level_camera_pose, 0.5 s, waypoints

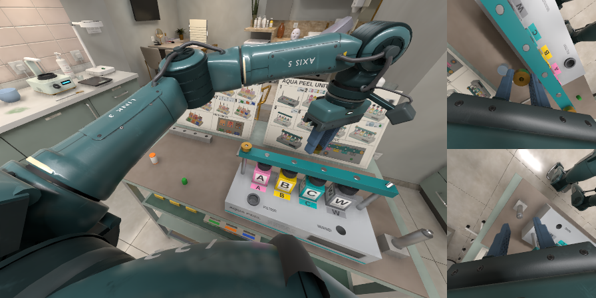R 443 251 89, 0 100 0, -88 0 -48, 43. L 233 251 278, 0 100 0, -94 0 -33, 29. Base. Camera 476, 0 68 73, 100 0 0
R611563272500600500412500452043 L558563319500600500406500467029 B500500500

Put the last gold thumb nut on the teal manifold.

L568559306501600500422500438020
